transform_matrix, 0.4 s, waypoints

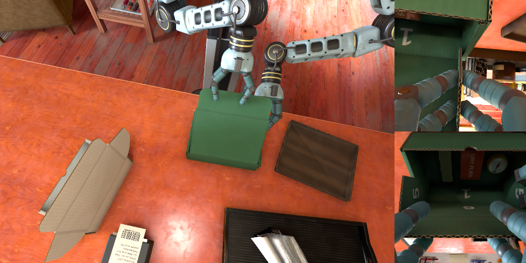R 395 12 219, 51 -1 -86, 0 100 0, 59, tips 19 -38 131, 19 38 131, -19 38 131, -19 -38 131. L 433 140 135, 88 2 -47, -6 100 -8, 0, tips 18 6 131, 19 -7 131, -19 -9 130, -19 5 131. Base. Camera 743 -41 744, -39 -4 -92, -15 99 2
right matrix: -0.863 0.004 0.505 0.395 0.001 1.000 -0.006 0.012 -0.505 -0.005 -0.863 0.219; gripper: 0.059; thumb: 0.019 -0.038 0.131; index: 0.019 0.038 0.131; middle: -0.019 0.038 0.131; ring: -0.019 -0.038 0.131
left matrix: -0.465 -0.062 0.883 0.433 -0.097 0.995 0.019 0.140 -0.880 -0.077 -0.469 0.135; gripper: 0.000; thumb: 0.018 0.006 0.131; index: 0.019 -0.007 0.131; middle: -0.019 -0.009 0.130; ring: -0.019 0.005 0.131
base: 0.000 0.000 0.000

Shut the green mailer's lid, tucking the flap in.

right matrix: -0.859 0.002 0.512 0.396 0.001 1.000 -0.003 0.013 -0.512 -0.003 -0.859 0.218; gripper: 0.061; thumb: 0.019 -0.039 0.131; middle: -0.019 0.037 0.131; ring: -0.019 -0.039 0.131
left matrix: -0.462 -0.062 0.885 0.433 -0.098 0.995 0.019 0.140 -0.881 -0.079 -0.466 0.134; thumb: 0.018 -0.004 0.126; index: 0.019 0.009 0.123; middle: -0.019 0.006 0.123; ring: -0.019 -0.009 0.123
